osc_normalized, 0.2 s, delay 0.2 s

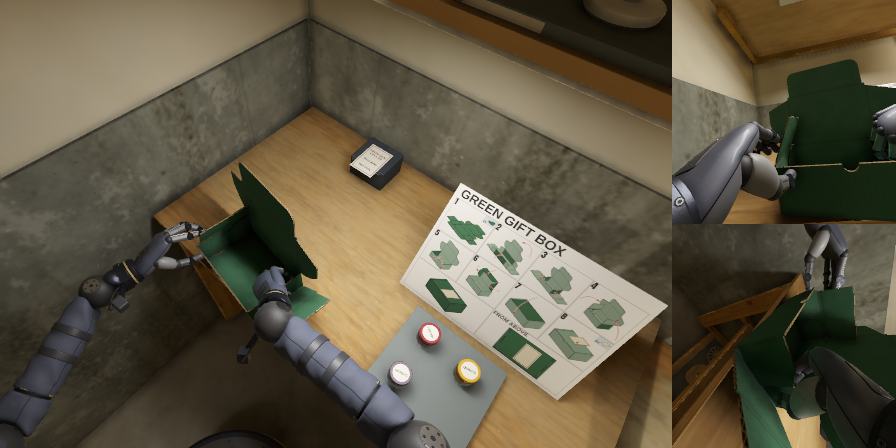R 533 27 887, 49 -21 -85, 36 93 -3, 0, tips 13 39 123, 20 52 126, 4 52 124, -14 50 123, -27 50 109. L 528 250 931, 59 -60 -54, -71 -6 -70, 45, tips 17 -34 123, 20 -100 126, 4 -88 125, -12 -91 122, -28 -93 108. Base. Camera 242 -206 1714, 53 20 -83, 40 -92 3

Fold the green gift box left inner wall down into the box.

[0.000, 0.001, -0.025, -0.056, -0.111, -0.009, 1.00, 0.000, 0.000, 0.000, 0.000, 0.000, 0.000, 0.000, 0.000, 0.000, -0.003, 0.007, 0.004, 0.000, 0.000, 0.000, 0.000, 0.000, 0.000, 0.000, 0.000, 0.000, 0.13, 0.000, 0.000, 0.000, 0.000, 0.000, 0.000, 0.000, 0.000, 0.000, 0.000, 0.000, 0.000, 0.000, 0.000, 0.000, 0.000, 0.000, 0.000]
